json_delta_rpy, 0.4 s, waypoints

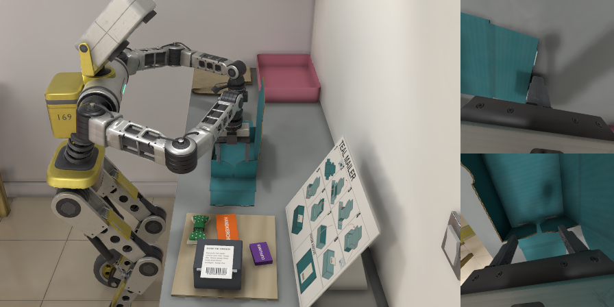R 462 -119 83, 2 0 -100, 100 -8 2, 83. L 498 279 19, 1 0 -100, 7 100 0, 0. Base. Camera 380 -1558 1001, 4 85 -53, 100 -5 0

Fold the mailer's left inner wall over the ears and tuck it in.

{"right": {"position": {"x": -2.7, "y": 0.3, "z": -23.0}, "rotation": {"roll": 0.0, "pitch": 1.4, "yaw": 0.0}, "grip": 0.76}, "left": {"position": {"x": 1.0, "y": -7.0, "z": -5.1}, "rotation": {"roll": 0.0, "pitch": 0.2, "yaw": 0.0}}, "base": {"forward": 0.1, "left": -0.2, "turn_left": 0.0}}
